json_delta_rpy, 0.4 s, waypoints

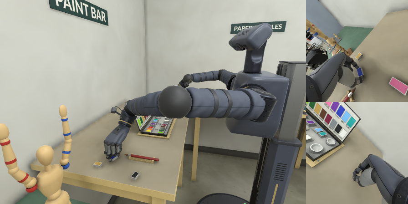R 495 -313 67, 5 2 -100, 97 25 5, 0, tips 14 38 123, 19 49 125, 6 44 68, -10 41 61, -21 40 55. L 590 363 17, 2 5 -100, -25 -97 -5, 15, tips 15 -24 125, 15 -66 127, 6 -43 74, -10 -40 66, -21 -39 59. Camera 226 866 433, 33 -90 -28, -94 -34 -1

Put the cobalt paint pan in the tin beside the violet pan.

{"right": {"position": {"x": 0.1, "y": 0.0, "z": -0.1}, "thumb": {"thumb_x": 1.0, "thumb_y": 3.6, "thumb_z": -0.5}, "index": {"index_x": 0.0, "index_y": 1.9, "index_z": 0.0}, "middle": {"middle_x": 0.0, "middle_y": 0.0, "middle_z": -0.1}, "ring": {"ring_x": -0.1, "ring_y": 0.1, "ring_z": -0.2}, "little": {"little_x": 0.1, "little_y": 0.0, "little_z": 0.1}}, "left": {"position": {"x": 0.0, "y": -1.2, "z": 4.7}, "rotation": {"roll": 0.0, "pitch": 0.1, "yaw": 0.0}, "grip": 0.00, "thumb": {"thumb_x": 0.0, "thumb_y": -8.9, "thumb_z": -2.0}, "index": {"index_x": 0.9, "index_y": 8.9, "index_z": -2.9}, "middle": {"middle_x": 0.0, "middle_y": 0.0, "middle_z": -3.0}, "ring": {"ring_x": 0.0, "ring_y": 0.0, "ring_z": -3.0}, "little": {"little_x": 1.0, "little_y": 0.0, "little_z": -3.0}}}
